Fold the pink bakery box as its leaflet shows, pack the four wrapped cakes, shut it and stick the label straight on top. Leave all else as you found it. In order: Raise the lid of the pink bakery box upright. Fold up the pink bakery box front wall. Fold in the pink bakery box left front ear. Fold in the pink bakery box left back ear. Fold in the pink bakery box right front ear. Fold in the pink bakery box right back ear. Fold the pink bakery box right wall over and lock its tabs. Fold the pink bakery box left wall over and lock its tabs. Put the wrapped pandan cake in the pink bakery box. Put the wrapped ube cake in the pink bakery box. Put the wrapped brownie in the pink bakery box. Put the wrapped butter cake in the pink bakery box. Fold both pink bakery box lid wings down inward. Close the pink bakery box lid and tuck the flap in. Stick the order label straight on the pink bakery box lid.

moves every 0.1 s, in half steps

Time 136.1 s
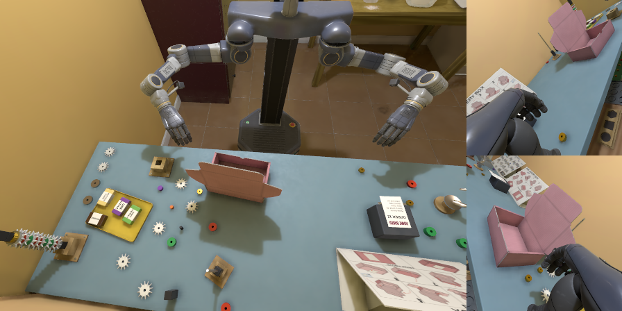C560 R435681378518595474554469422062t515508624i521585625m504585625r487586622l472588610e420660484 L634681372478595477566532568061t515492624i521415626m504415625r487415622l472412609e672673468

hold
hold
B500499500
B502494501
B506485501
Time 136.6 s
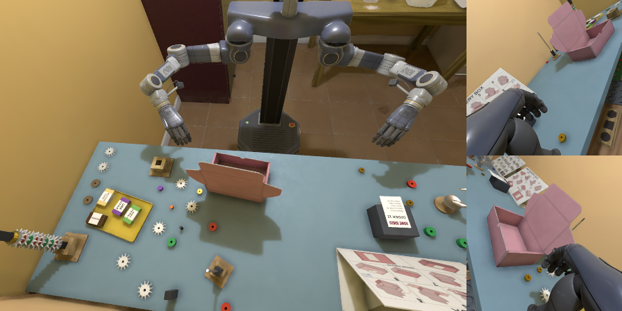C560 R434680378517595474554469422062t515508624i521585625m504585625r487586622l472588610e419660483 L633681371478595477566531568061t515492624i521415626m504415625r487415622l472412609e671673468

B510475502
L493498500 B513466503
B515458504
B518452504
B520447504
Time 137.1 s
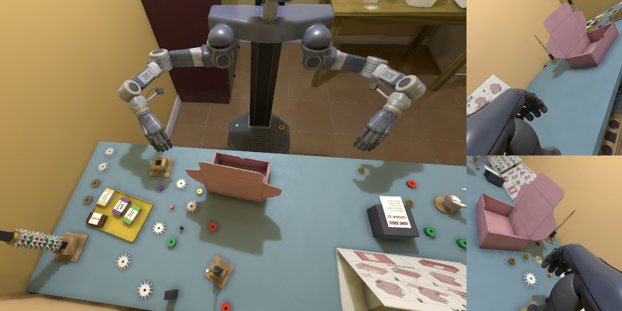C560 R412681370518595475555469422062t515508624i521585625m504585625r487586622l472588610e399660476 L611681366479595477565531569061t515492624i521415626m504415625r487415622l472412609e651673464

B521443504
B522440505
B523438506
L499498502 B523438506
B523440505
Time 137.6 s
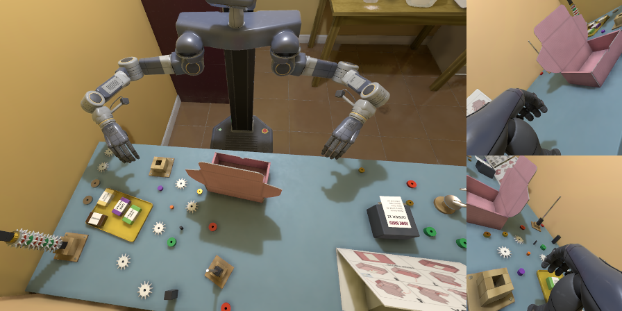C560 R380681358519595475556469423062t515508624i521585625m504585625r487586622l472588610e365660464 L578681358479595477564531570061t515492624i521415626m504415625r487415622l472412609e617673457

B521443504
B519447504
B517453504
B515460504
B513467503
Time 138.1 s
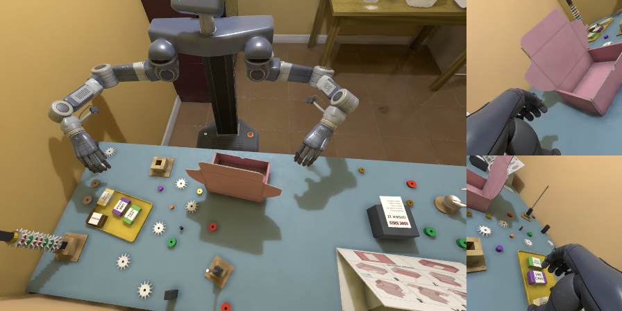C560 R354681348519595475557469424062t515508624i521585625m504585625r487586622l472588610e336660454 L553680352480595477563531571061t515492624i521415626m504415625r487415622l472412609e589673450

B509476502
B505485501
hold
hold
hold
